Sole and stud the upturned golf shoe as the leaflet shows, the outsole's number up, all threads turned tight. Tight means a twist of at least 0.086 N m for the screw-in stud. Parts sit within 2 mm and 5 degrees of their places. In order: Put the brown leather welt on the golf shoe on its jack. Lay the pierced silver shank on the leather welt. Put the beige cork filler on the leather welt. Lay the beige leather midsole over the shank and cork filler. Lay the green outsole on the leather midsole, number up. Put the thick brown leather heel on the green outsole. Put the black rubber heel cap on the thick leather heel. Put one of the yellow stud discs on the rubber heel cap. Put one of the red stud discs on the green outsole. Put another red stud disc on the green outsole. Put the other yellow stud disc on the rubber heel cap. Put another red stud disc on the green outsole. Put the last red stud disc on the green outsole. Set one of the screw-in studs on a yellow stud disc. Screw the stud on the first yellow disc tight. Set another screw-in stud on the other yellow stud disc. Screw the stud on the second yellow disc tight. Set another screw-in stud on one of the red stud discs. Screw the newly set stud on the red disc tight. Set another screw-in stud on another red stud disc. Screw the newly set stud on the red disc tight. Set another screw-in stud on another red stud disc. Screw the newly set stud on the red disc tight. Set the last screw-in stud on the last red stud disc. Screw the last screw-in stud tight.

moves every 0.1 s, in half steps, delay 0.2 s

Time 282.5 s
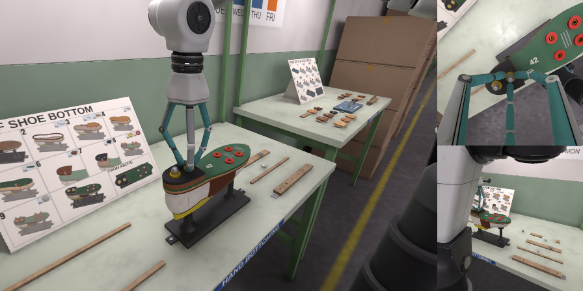C527 R488572362500600500598500482019t500484700i514508699m486508700e546466422

R501498496502362501500
R501500496502362501500
R501500496500362500500
R501498498500362500500
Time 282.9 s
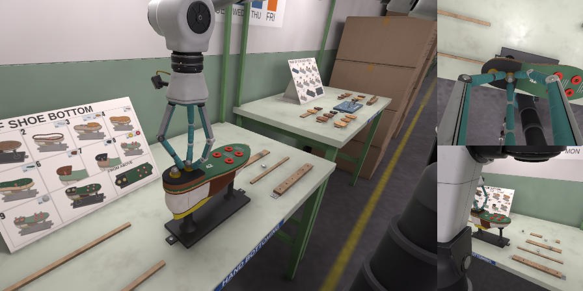C527 R488572362500600500581500558019t500484700i514508699m486508700e546469423

R501498498500362500500
R501498498500362500500e501514504
R501498498500362500500
R501498496500362500500
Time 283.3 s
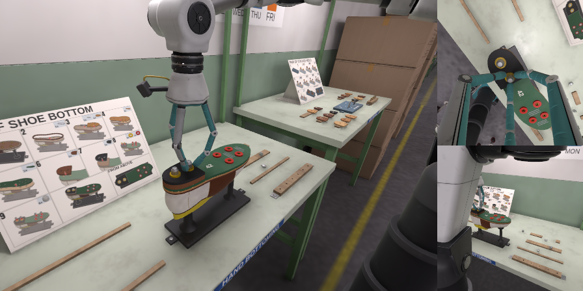C527 R488572362500600500513500599019t500484700i514508699m486508700e546472425

R501498496500362500500
R501498496502364501500
R501498496502364501500
R501498496502362501500e501506503
